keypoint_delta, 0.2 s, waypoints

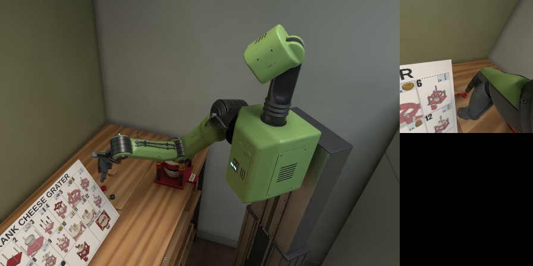R -319 791 837, -23 96 -15, -42 4 91, 26, tips 15 19 124, 15 75 125, 6 43 74, -10 40 66. Base. Camera 1849, 5 56 83, 100 -9 0

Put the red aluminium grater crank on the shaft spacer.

R487502533484500516499497512t500500500i500499500m500500500r500500500 B500500500
